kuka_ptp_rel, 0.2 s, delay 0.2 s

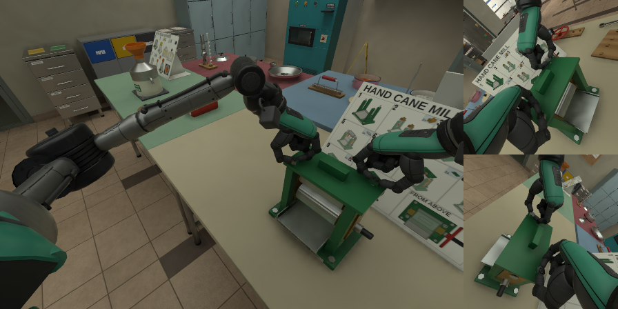R joints 79 49 -64 108 84 -68 -2, 496 -83 994, -1 0 -100, 53 85 -1, 4, tips 17 34 107, 18 61 108, 7 43 64, -10 41 57, -21 41 52. L joints 75 46 -59 107 82 -72 -4, 497 77 995, 0 1 -100, -51 86 1, 4, tips 20 -34 106, 18 -61 108, 7 -44 64, -9 -41 58, -21 -40 52. Torso joints 244. Base. Head 26 33. Camera 135 39 1307, 68 36 -64, 43 -90 -5

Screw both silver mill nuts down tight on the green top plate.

R: PTP_REL {A1 1.30, A2 -4.41, A3 -1.89, A4 2.22, A5 -10.93, A6 -12.34, A7 24.71}
R: GRIP(0.0)
R: SET_middle({middle_x 0.0, middle_y 0.7, middle_z -0.9})
R: SET_ring({ring_x -0.8, ring_y 2.3, ring_z -1.4})
L: PTP_REL {A1 2.28, A2 -7.11, A3 -0.20, A4 -11.27, A5 6.52, A6 -11.71, A7 -22.46}
L: GRIP(0.0)
L: SET_little({little_x -0.6, little_y -1.6, little_z -1.4})
